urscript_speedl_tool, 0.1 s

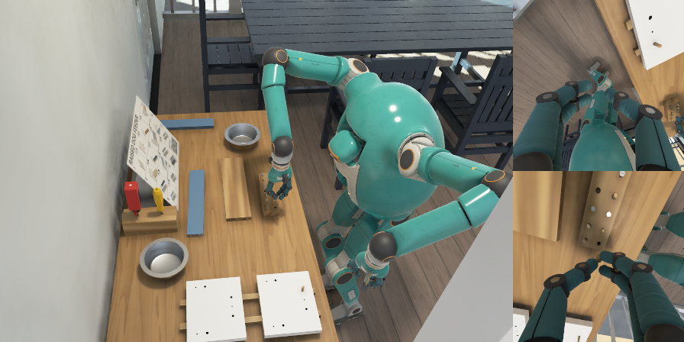R 121 1173 1125, 0 100 0, 90 0 44, 1, tips 0 -9 146, 12 10 147, -12 8 146. L 354 1094 725, 3 96 26, -88 -10 46, 18, tips 0 18 145, 12 -17 147, -12 -17 146. Base. Camera 1283, 2 68 73, 100 -4 0

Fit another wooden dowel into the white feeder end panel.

speedl(in_tool([0.000, 0.000, 0.000, 0.00, 0.00, 0.00]), a=5) # right
rq_move(255) # right
set_thumb([0.000, 0.000, 0.000]) # right
set_index([0.000, 0.000, 0.000]) # right
set_middle([0.000, 0.000, 0.000]) # right
speedl(in_tool([0.000, 0.000, 0.000, 0.00, 0.00, 0.00]), a=5) # left
rq_move(218) # left
set_thumb([0.000, 0.000, 0.000]) # left
set_index([0.000, 0.000, 0.000]) # left
set_middle([0.000, 0.000, 0.000]) # left
set_base([0.054, 0.086, 0.30])
